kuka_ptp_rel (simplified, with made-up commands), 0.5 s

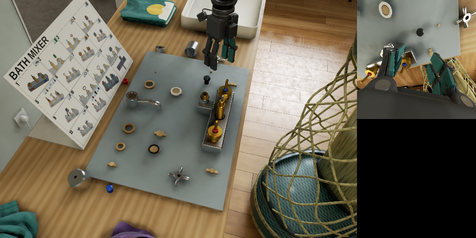R joints 108 64 47 135 -102 -57 140, 494 -245 142, 2 15 -99, -94 -34 -7, 62. Torso joints 816. Camera 845 462 797, -18 -60 -78, -96 29 0

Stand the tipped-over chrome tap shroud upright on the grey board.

PTP_REL {A1 -0.01, A2 16.81, A3 -1.38, A4 -3.72, A5 4.29, A6 4.92, A7 -3.35}
SET_torso({t1 1.5})
